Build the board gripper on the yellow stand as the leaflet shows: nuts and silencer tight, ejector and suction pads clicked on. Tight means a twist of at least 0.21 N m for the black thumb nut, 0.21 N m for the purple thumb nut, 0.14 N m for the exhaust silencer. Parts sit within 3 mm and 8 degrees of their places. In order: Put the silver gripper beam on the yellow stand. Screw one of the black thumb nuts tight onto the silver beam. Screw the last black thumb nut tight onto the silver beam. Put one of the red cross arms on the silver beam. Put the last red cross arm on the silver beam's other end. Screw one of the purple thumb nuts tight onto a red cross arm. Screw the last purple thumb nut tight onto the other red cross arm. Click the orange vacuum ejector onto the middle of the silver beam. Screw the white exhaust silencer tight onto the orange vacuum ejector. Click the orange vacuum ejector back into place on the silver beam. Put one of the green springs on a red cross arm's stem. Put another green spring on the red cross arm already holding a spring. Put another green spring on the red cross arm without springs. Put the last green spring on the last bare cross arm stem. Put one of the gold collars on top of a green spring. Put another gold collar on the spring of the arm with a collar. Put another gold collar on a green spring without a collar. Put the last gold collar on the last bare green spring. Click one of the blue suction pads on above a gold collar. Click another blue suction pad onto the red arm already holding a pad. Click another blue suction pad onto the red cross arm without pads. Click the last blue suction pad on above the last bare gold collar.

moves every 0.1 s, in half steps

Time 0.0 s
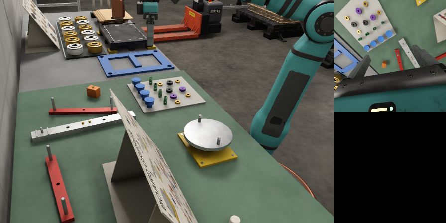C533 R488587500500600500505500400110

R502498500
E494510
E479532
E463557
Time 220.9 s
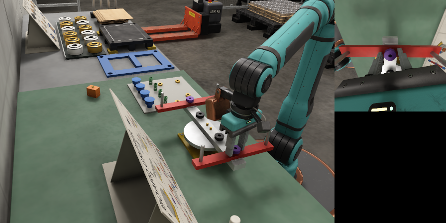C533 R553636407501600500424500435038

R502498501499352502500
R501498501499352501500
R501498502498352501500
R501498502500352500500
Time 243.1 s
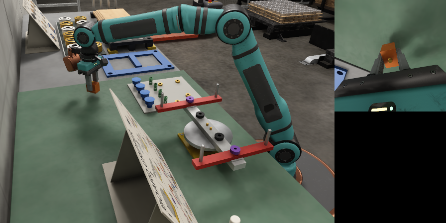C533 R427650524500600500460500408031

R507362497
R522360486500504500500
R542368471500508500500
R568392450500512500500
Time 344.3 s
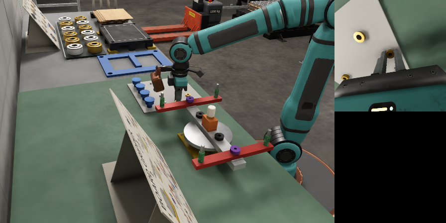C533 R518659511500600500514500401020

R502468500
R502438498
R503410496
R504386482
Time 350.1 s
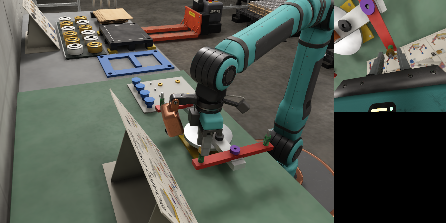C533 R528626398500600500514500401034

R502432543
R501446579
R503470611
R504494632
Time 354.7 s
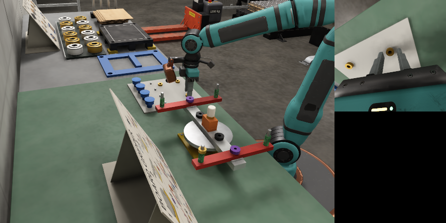C533 R530656526500600500516500401034

R502516500
hold
hold
hold
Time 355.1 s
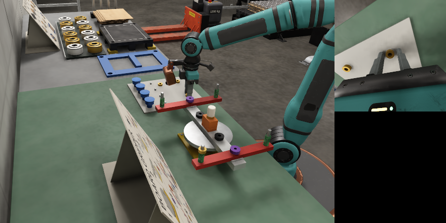C533 R530659526500600500516500401034

R502498500500500500481
hold
hold
hold
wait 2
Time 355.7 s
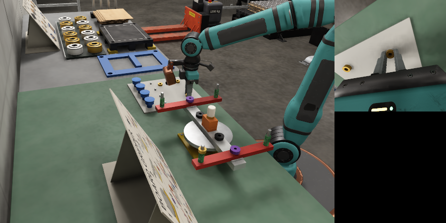C533 R530659526500600500516500401020

R502484498
R502466498
R502432498
R502402500
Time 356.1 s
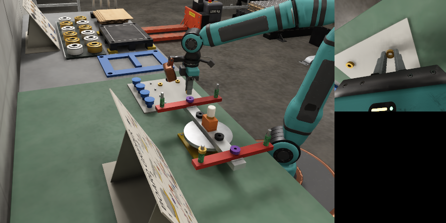C533 R530654526500600500516500401020

R502376500
R502362498
R508356487
R515360470
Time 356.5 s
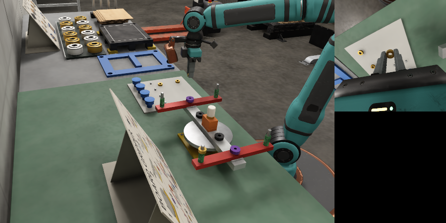C533 R530631525500600500516500401020

R530380440
R543408412
R553440387
R562466372
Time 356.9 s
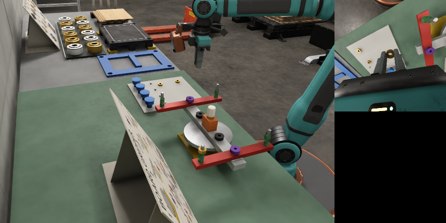C533 R536617511500600501516501401020

R563484366
R565494365
R565496363
R565498363
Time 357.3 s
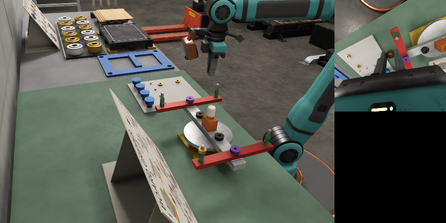C533 R545615492500600501516501401020

R565498363
R565498365
R565498363
R565498363
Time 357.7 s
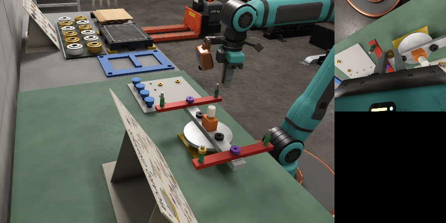C533 R556615468499600501516502401020

R565498363
R565498363
R565498363
R565498363
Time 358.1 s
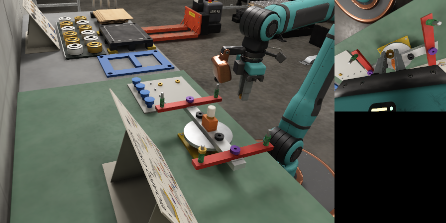C533 R566614446499600501516501401020

R565498363
R565500363
R562508372
R555518387
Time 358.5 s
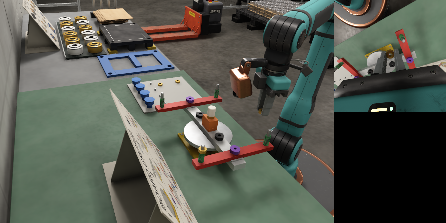C533 R575615425499600501516501401020

R539530421
R524534455
R511528484
hold
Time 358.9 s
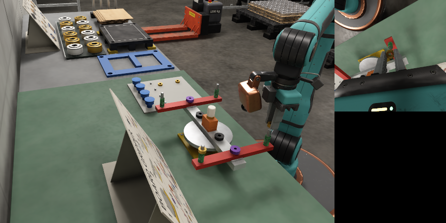C533 R579620417500600501516501401020

R502506500498500500500
hold
hold
hold
R500506500
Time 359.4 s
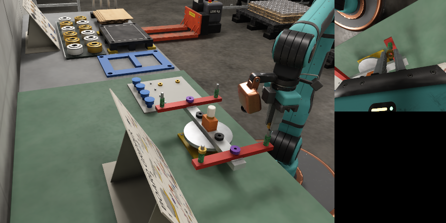C533 R579620417500600500516500401020

R500514500
R502526500
R502532500
R502534502
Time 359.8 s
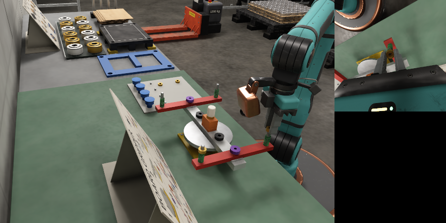C533 R579624417500600500516500401020

R502534500
R502520500
hold
hold
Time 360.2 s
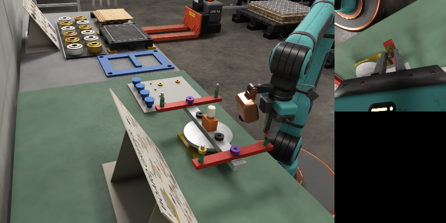C533 R579628417500600500516500401020

hold
R502500500500500500514
hold
hold
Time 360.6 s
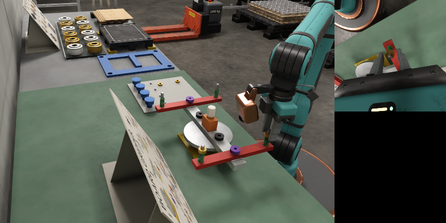C533 R579628417500600500516500401034

hold
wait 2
R500486502
R499470504
R491446517
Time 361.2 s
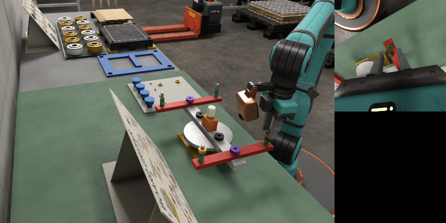C533 R579627417500600500516500401034

R480434535
R463446565
R446474592
R435498611
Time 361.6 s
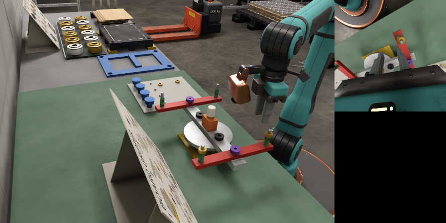C533 R573618428501600500516499401034

R430512618
R429518622
R429520622
R429520622
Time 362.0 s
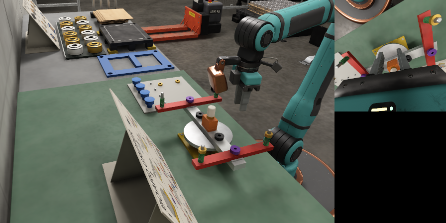C533 R561621447501600499516499401034

R429520622
R429522624
R427522624
R427522624
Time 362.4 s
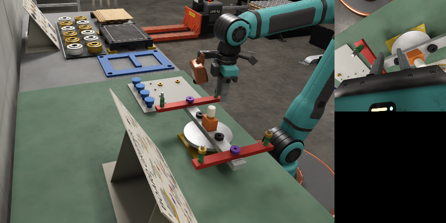C533 R549625466501600499516499401034

R427522622
R429520624
R429520624
R427520624
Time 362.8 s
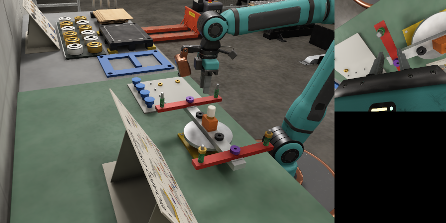C533 R538628485501600499516499401034

R429522622
R427522622
R427522624
R427522624
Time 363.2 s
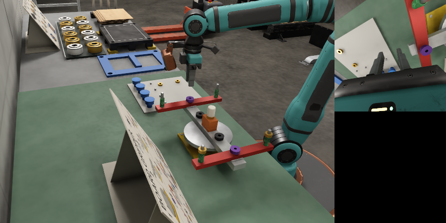C533 R527631502501600499516499401034

R429522624
R429520622
R429520622502502500500
R427522622
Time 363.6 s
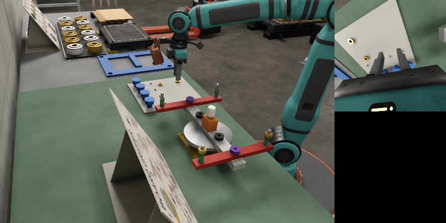C533 R514635524501600499515499401034

R428522622
R428526620
R434534615
R445552595
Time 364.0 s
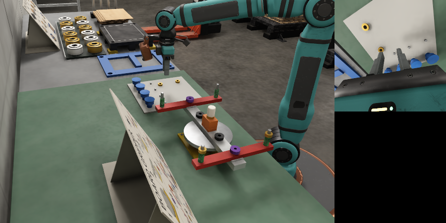C533 R503639542501600499515499401034

R459570571
R476570541
R489556521
R497532508
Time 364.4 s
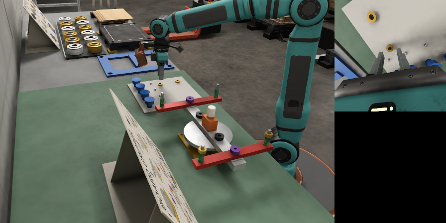C533 R499650550501600499515499401034

hold
hold
R502500498
hold
hold
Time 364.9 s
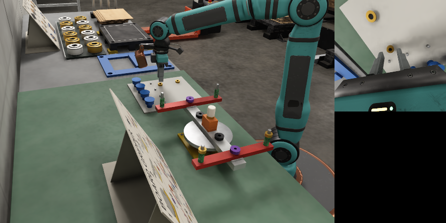C533 R499651550500600500515500401034

hold
R502504498
R502512498
R502524498
R502534498
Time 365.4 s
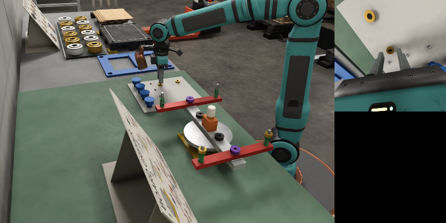C533 R499654550500600500515500401034

R502534498
R502526498
R502514498
hold
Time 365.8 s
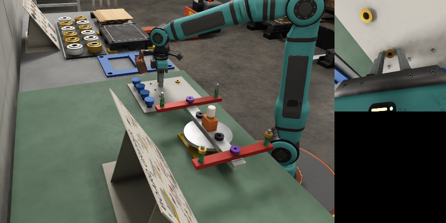C533 R499658549500600500515500401034

hold
R502500500
R502498500500500502481
hold
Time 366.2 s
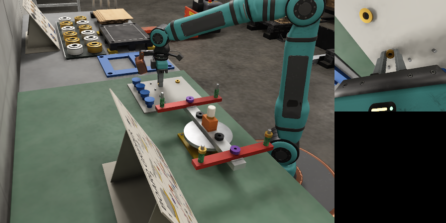C533 R499659550500600500515500401021

hold
hold
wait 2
R502486498
R503472496
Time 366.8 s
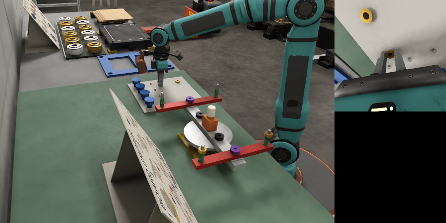C533 R499658550500600500515500401021

R503452480
R502436458
R503432426500498500500
R503434401
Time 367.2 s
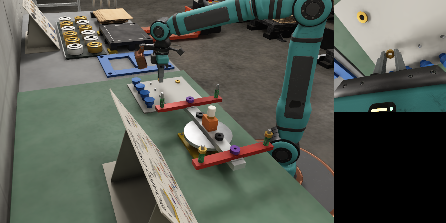C533 R499649542500600500516500401021

R506438384
R506440377500498500500
R506440375
R505440373498498500500
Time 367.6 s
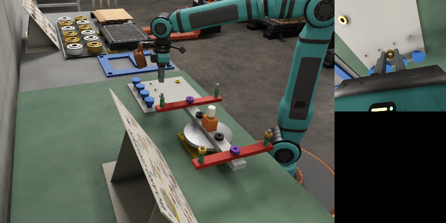C533 R499639523500600501517501401021

R505440373498498500500
R506442373
R506442375498498500500
R506442375498496500500
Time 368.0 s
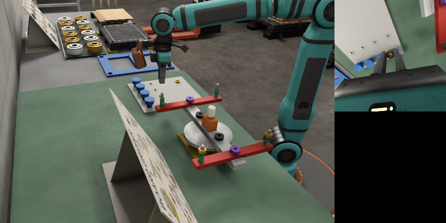C533 R500630503500600500518500402021

R504440375
R505440373
R504442372
R504444374498498500500
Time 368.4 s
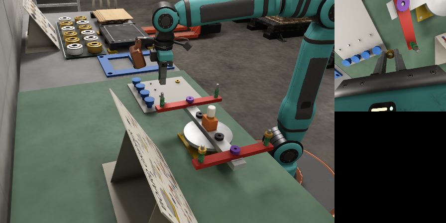C533 R500621483500600500519500402021

R504458385
R503476401
R503500433500498500500
R503516464
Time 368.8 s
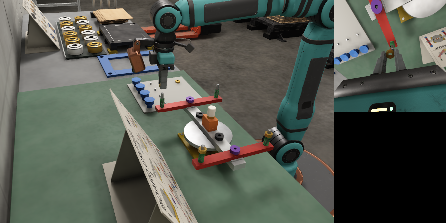C533 R500618468500600501520500402021

R503518486
hold
hold
hold
hold
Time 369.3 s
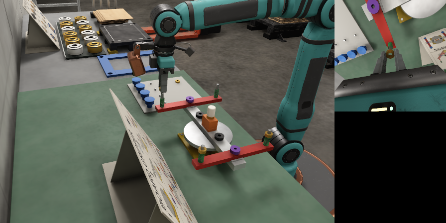C533 R501620467500600500520500402021

R502506500
R502514500
R502526500
R502532500
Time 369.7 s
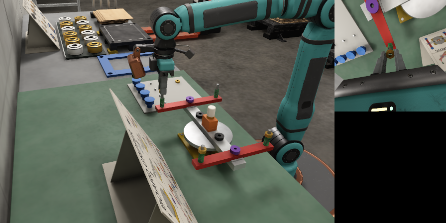C533 R500622467500600500521500402021

R502534500
R502528500
R502518500
hold
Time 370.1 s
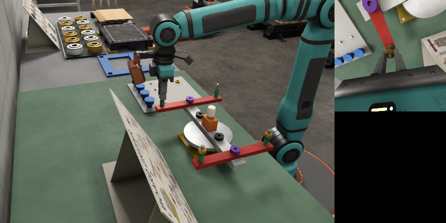C533 R500628467500600500521500402021

R502502498
hold
hold
hold
R502498500500500500513
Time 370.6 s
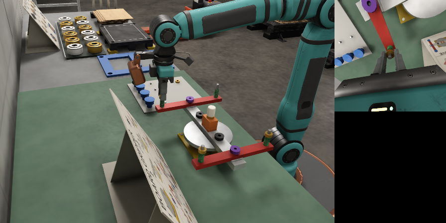C533 R501628467500600500520500402021

hold
hold
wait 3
R502486500
R502472502
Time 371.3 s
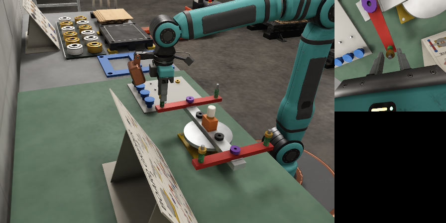C533 R501628467500600500520500402034

R505450517
R510438539500502500500
R517452573
R524480601500504500500
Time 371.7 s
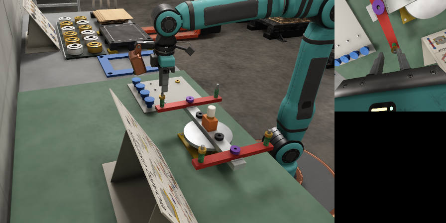C533 R501621471500600500520500402034

R526508620
R527524628500504500500
R530530630
R530532632500504500500
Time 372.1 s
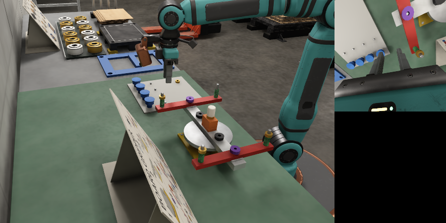C533 R505622492500600500518499402034

R530532632
R529532633502504500500
R529532633
R530534633502504500500
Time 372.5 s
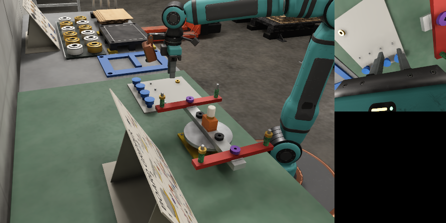C533 R509627510500600499516499401034

R531532633
R529534632502504500500
R530532632
R529534632
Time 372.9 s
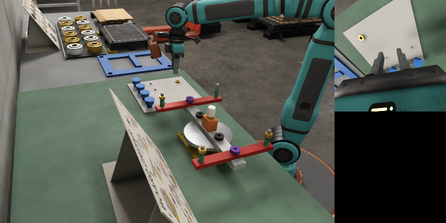C533 R514633534500600499514499401034

R530538630502504500500
R527546621
R523562598
R517574571
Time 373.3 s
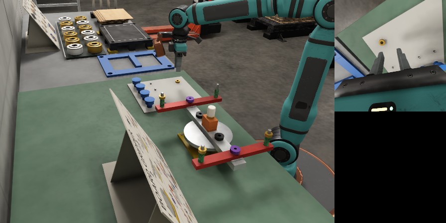C533 R518640553500600499513499401034

R511570542
R508556519
R505532507
hold
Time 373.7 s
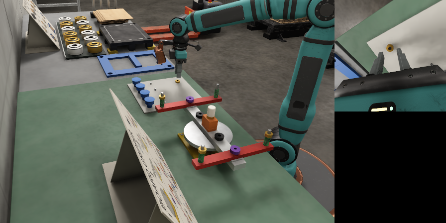C533 R519650559500600499512499401034

R502504500
hold
hold
hold
R502504498
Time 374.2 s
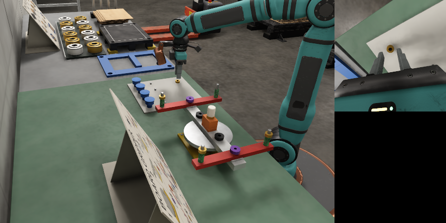C533 R519651559500600500512500401034

R502512498
R502526498
R502534500
R502534500
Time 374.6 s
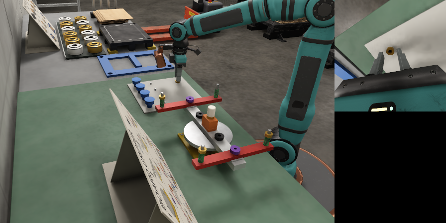C533 R519656559500600500512500401034

R502526498
R502516498
hold
hold
